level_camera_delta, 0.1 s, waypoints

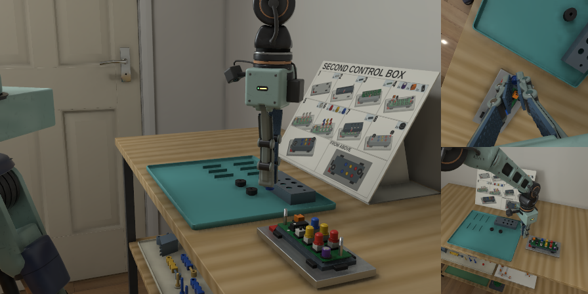R 85 235 763, -1 100 0, 41 0 91, 10. Base. Camera 338, 0 24 97, 100 0 0

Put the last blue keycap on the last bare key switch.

R528499438499500500490 B500500500
